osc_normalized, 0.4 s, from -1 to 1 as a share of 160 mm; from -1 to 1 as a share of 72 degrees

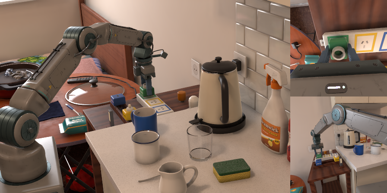R 578 442 39, 2 2 -100, 12 -99 -1, 45. Camera 166 -1399 814, 20 90 -39, 97 -24 -7

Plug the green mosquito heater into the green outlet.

[0.000, -0.003, -0.060, 0.000, 0.000, 0.000, 0.36]
